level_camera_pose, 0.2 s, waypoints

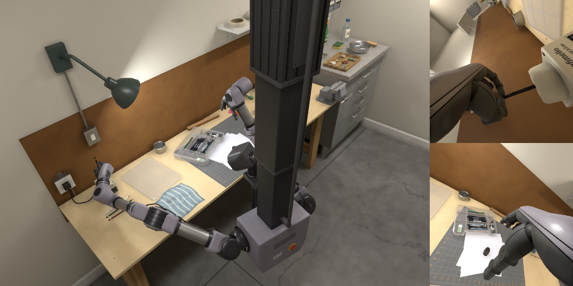R 11 924 1386, 0 100 0, -51 0 86, 96, tips 15 -12 123, 26 105 124, 5 106 125, -16 106 122, -40 102 103. L -695 1112 1231, -76 5 65, -63 21 -75, 0, tips 15 -35 108, 21 -53 110, 5 -45 63, -12 -43 56, -28 -40 51. Base. Camera 1293, -4 63 78, 100 7 0
R503731596500600500449500586096t500500500i500500500m500500500r500500500l500500500 L326778558424505565437521425000t500500500i500500500m500500500r500500500l500500500 B500500500

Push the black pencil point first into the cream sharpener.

R503731597 L326778558424505565437521425006t500507500i501492500m500500504r500501504l500501502
